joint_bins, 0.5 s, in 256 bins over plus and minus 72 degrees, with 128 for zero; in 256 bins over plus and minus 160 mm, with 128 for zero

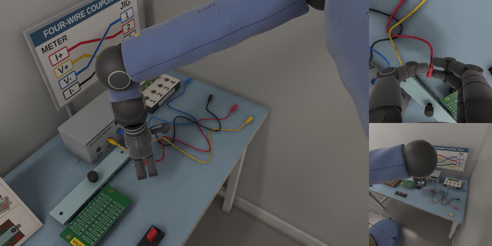R joints 98 47 -117 112 -72 -8 -2, 688 -315 49, 4 -10 -99, -91 41 -7, 4, tips 0 -14 158, 15 12 160, -15 13 160. Torso joints 729. Base. Camera 230 -89 759, 53 -43 -73, -63 -78 0

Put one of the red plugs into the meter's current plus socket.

128 115 126 118 127 128 185 0 128 128 128 128 128 128 128 128 128 133 128 128 128
